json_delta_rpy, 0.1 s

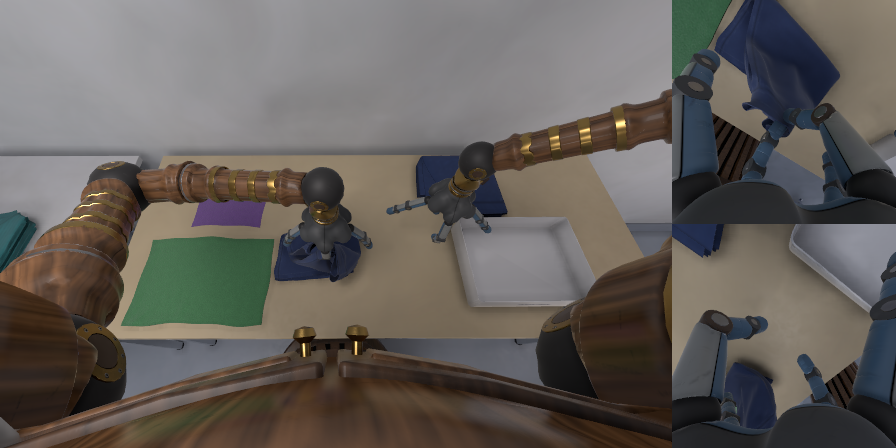R 484 -326 965, -1 0 -100, -97 25 1, 70, tips 0 -45 179, 146 0 158, 0 45 179, -146 0 157. L 409 10 1002, 4 -1 -100, 100 -7 4, 0, tips 0 12 177, 116 0 177, 0 -7 174, -116 0 177. Base. Camera 101 -5 1705, 47 -1 -88, -3 -100 0

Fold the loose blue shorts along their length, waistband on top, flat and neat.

{"left": {"position": {"x": 18.6, "y": 0.4, "z": 9.4}, "rotation": {"roll": 0.0, "pitch": 0.3, "yaw": 0.6}}}
